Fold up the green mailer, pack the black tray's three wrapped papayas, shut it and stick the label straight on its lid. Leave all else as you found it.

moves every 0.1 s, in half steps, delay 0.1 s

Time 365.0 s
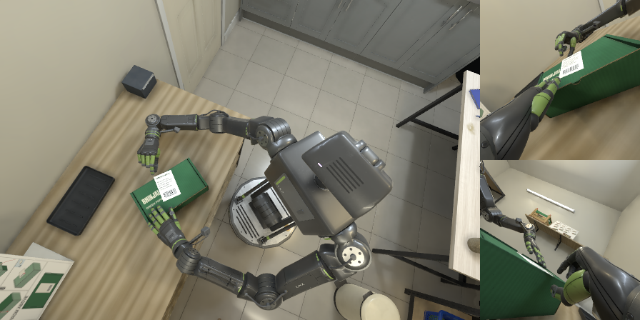C571 R433735316502550413501413450014t515526624i515567625m506543574r490540566l479539560e501727370 L457748261489597521572523435030t556396574i527357597m504345600r483355598l460377585e546716204

Lm500502502r499499497
Lm500502502r499499497
Lm500502503r498499497
Lr498500497
R502496499e497494505 Lm500503504
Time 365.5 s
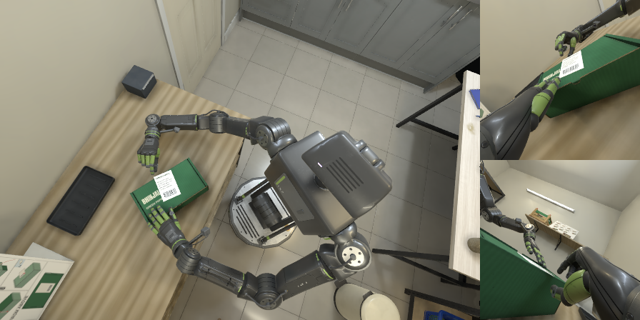C571 R433735316502550413501413450014t515526624i515567625m506543574r490540566l479539560e501727370 L457748261488597521572523435030t556396574i527357597m505345600r483355597l460377585e547716204

R503496495
Lr499501499
Lr501501502
Lr501501503
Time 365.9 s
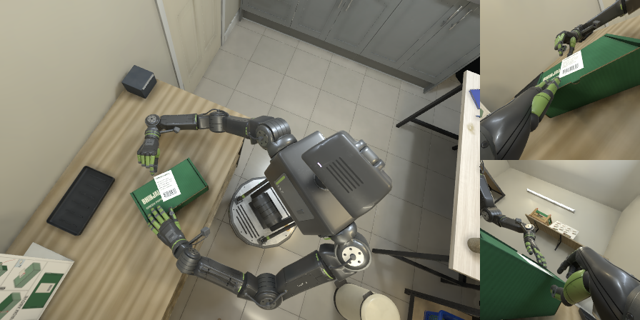C571 R433735315502550413502413450014t515526624i515567625m506543574r490540566l479539560e501726371 L457749261489597521572523435030t556396574i527357597m505345600r481355595l460377585e547716204

Lr501501503
R502498499 Lm499504505r501501502l499501501
R504496493 Lr501501502
R506494485
